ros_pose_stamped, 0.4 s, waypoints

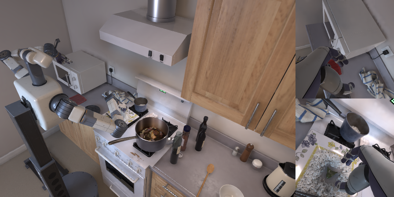R 545 -140 1030, -4 8 -100, 97 -23 -6, 49, tips 15 15 124, 24 78 126, 6 80 125, -10 41 65, -21 39 60. L 451 367 1369, 63 -41 -66, -15 -90 41, 49, tips 15 -15 124, 24 -78 126, 6 -80 125, -10 -41 66, -22 -39 60. Base. Camera -294 -1100 2145, 62 49 -61, 64 -77 4
right_pose: {position: {x: 0.5453, y: -0.1400, z: 1.0303}, orientation: {x: -0.785, y: -0.618, z: -0.007, w: 0.044}}
right_gripper: {position: 0.0490}
right_thumb: {thumb_x: 0.0150, thumb_y: 0.0149, thumb_z: 0.1245}
right_index: {index_x: 0.0235, index_y: 0.0783, index_z: 0.1257}
right_middle: {middle_x: 0.0062, middle_y: 0.0796, middle_z: 0.1253}
right_ring: {ring_x: -0.0095, ring_y: 0.0407, ring_z: 0.0654}
right_little: {little_x: -0.0212, little_y: 0.0387, little_z: 0.0598}
left_pose: {position: {x: 0.4507, y: 0.3675, z: 1.3688}, orientation: {x: 0.912, y: 0.004, z: 0.343, w: 0.225}}
left_gripper: {position: 0.0492}
left_thumb: {thumb_x: 0.0152, thumb_y: -0.0149, thumb_z: 0.1244}
left_index: {index_x: 0.0238, index_y: -0.0782, index_z: 0.1257}
left_middle: {middle_x: 0.0058, middle_y: -0.0800, middle_z: 0.1254}
left_ring: {ring_x: -0.0101, ring_y: -0.0405, ring_z: 0.0660}
left_little: {little_x: -0.0215, little_y: -0.0386, little_z: 0.0602}
base: {forward: 0.0000, left: 0.0000, turn_left: 0.000}

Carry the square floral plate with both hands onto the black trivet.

right_pose: {position: {x: 0.5434, y: -0.1551, z: 1.0357}, orientation: {x: -0.828, y: -0.553, z: -0.010, w: 0.097}}
right_gripper: {position: 0.0342}
right_thumb: {thumb_x: 0.0150, thumb_y: 0.0221, thumb_z: 0.1245}
right_index: {index_x: 0.0235, index_y: 0.0712, index_z: 0.1257}
right_middle: {middle_x: 0.0062, middle_y: 0.0710, middle_z: 0.1253}
right_ring: {ring_x: -0.0096, ring_y: 0.0407, ring_z: 0.0651}
right_little: {little_x: -0.0213, little_y: 0.0392, little_z: 0.0590}
left_pose: {position: {x: 0.4449, y: 0.3784, z: 1.3007}, orientation: {x: 0.926, y: -0.006, z: 0.263, w: 0.269}}
left_gripper: {position: 0.0347}
left_thumb: {thumb_x: 0.0152, thumb_y: -0.0216, thumb_z: 0.1244}
left_index: {index_x: 0.0239, index_y: -0.0712, index_z: 0.1257}
left_middle: {middle_x: 0.0066, middle_y: -0.0712, middle_z: 0.1254}
left_ring: {ring_x: -0.0101, ring_y: -0.0406, ring_z: 0.0657}
left_little: {little_x: -0.0213, little_y: -0.0386, little_z: 0.0602}
base: {forward: -0.0001, left: -0.0002, turn_left: 0.000}
